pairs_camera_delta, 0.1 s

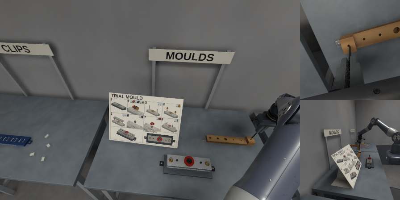R 597 166 776, 1 68 73, -100 -5 6, 4. Base. Camera 796, 0 -72 -69

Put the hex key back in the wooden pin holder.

position x=+3 y=+2 z=+4 rotation rx=+0.0 ry=+0.5 rz=+0.4 grip=-4 | base forward=+0 left=+0 turn_left=+0.0
